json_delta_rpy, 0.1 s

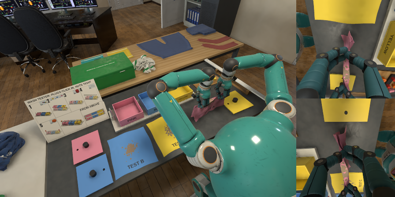R 372 -153 134, -1 0 -100, -100 1 1, 0, tips 0 -4 142, 12 4 144, -12 5 144. L 371 0 136, 0 0 -100, 100 0 0, 0, tips 0 5 143, 12 -3 144, -12 -6 145. Base. Camera -79 500 850, 66 -24 -71, -42 -90 -9

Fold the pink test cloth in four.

{"right": {"position": {"x": 4.4, "y": -0.1, "z": -2.1}}, "left": {"position": {"x": 4.1, "y": 0.2, "z": -2.3}}}
